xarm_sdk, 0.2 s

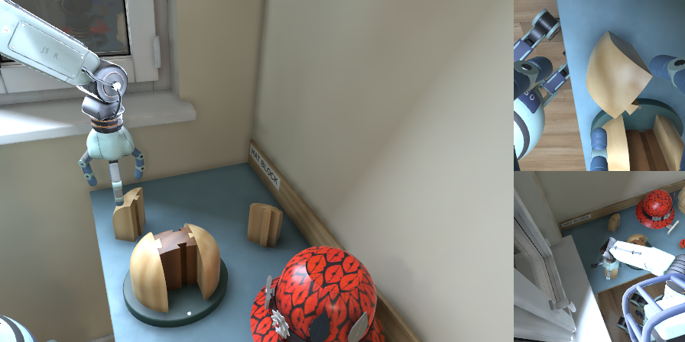R 313 -36 140, 0 1 -100, 33 -94 -1, 97, tips 0 -55 147, 50 29 146, -49 28 146. Base. Camera -171 -589 685, 75 33 -57, 45 -89 9
arm.set_servo_cartesian([312.8, -36.4, 139.9, -179.6, 0.0, 19.5])
arm.set_gripper_position(581)
arm.move_thumb(0.0, -54.8, 146.5)
arm.move_index(50.0, 29.0, 146.5)
arm.move_middle(-49.5, 28.4, 146.1)
base.move(0.0, 0.0, 0.0)

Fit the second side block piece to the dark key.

arm.set_servo_cartesian([312.8, -36.4, 111.9, -179.6, 0.0, 19.5])
arm.set_gripper_position(490)
arm.move_thumb(0.0, -53.1, 146.5)
arm.move_index(39.0, 23.0, 146.5)
arm.move_middle(-38.5, 22.4, 146.1)
